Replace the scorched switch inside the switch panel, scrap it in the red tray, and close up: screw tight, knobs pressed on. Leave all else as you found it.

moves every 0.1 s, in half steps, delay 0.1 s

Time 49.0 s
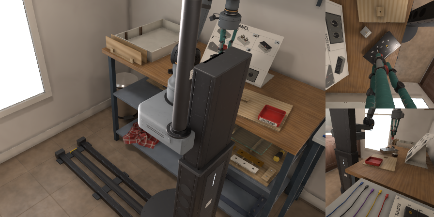C537 R587664592500600500504500400032e549575551

R500500500501602498500
R500498500500604500500
R500498500500604500500
R500500500500604500500
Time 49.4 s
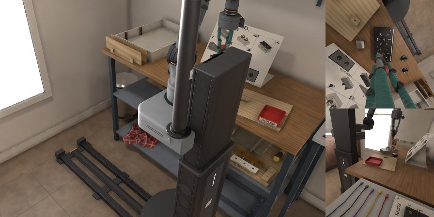C537 R587663592500600500432500427032e547576552

R500500500500604500500
R500500500500604500500
R500500500500604500500
R500500500500596500500
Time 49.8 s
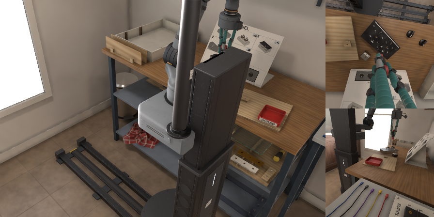C537 R587664592500600500400500499032e546577553

R500500500500558500500
R500498500500520500500
hold
R500500500
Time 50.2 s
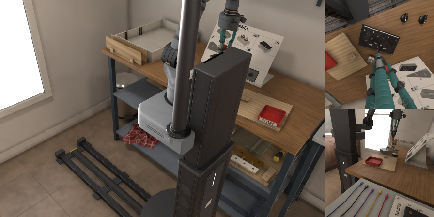C537 R587663592500600500406500534032e545577554

R500502500
R501508498
R501514498
R501518498
